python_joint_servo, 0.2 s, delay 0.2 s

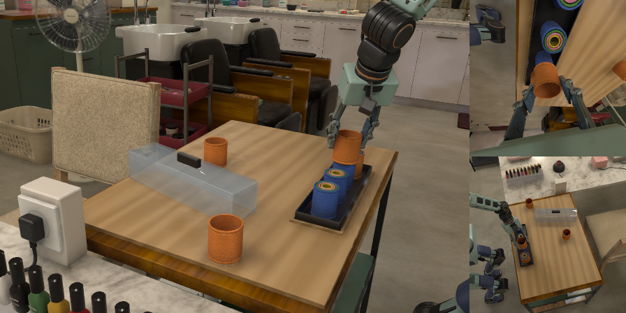R joints 33 14 48 137 -60 44 123, 402 -49 128, 22 -40 -89, 87 49 -1, 56. Torso joints 306. Base. Camera 231 885 443, 40 -84 -37, -90 -44 4
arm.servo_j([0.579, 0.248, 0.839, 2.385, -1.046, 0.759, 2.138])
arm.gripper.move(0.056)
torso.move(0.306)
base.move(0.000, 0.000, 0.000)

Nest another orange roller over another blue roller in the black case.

arm.servo_j([0.538, 0.302, 0.803, 2.396, -1.131, 0.756, 2.229])
arm.gripper.move(0.047)
